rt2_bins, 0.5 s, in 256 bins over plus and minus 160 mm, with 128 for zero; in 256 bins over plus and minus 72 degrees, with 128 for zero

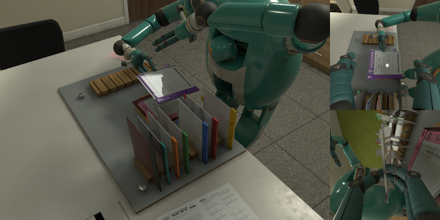R 311 -245 174, -6 100 -6, 14 -5 -99, 0, tips 0 -9 145, 12 9 145, -12 8 145. L 321 -101 387, -9 -71 -70, -99 13 0, 126, tips 0 75 145, 12 -74 147, -12 -74 147. Base. Camera 983 644 947, -47 -57 -67, -77 64 0

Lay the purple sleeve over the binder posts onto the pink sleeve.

0 130 124 103 129 143 127 254 128 128 128 128 128 128 128 129 129 128 128 128 128 128 128 0 128 128 128 128 128 128 128 128 128 128 128 128
